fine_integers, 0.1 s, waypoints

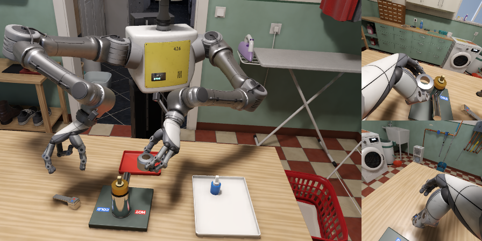R 578 -485 165, 41 -7 -91, -29 -96 -5, 72, tips 11 7 134, 26 95 135, 7 95 135, -11 43 71. L 641 -250 181, 4 -71 -70, -100 -4 -1, 47, tips 13 -17 134, 26 -80 136, 6 -81 135, -11 -47 60. Base. Camera 1333 -454 773, -78 35 -52, 37 93 6
57828,-48497,16541,30220,-4576,6685,7166,1148,707,13372,2561,9459,13523,725,9528,13501,-1088,4335,7137,64115,-25044,18057,17998,-17278,7603,4726,1304,-1690,13411,2636,-8015,13557,631,-8056,13501,-1084,-4685,6035,0,0,0

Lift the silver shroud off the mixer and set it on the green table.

59041,-46830,18541,28804,-8703,5173,7194,1107,681,13364,2561,9473,13523,723,9616,13498,-1085,4339,7058,60799,-17233,13057,19099,-16426,7918,3280,1804,-6787,11509,2309,-5319,12767,566,-5568,12581,-1082,-4623,6047,-21,9,3
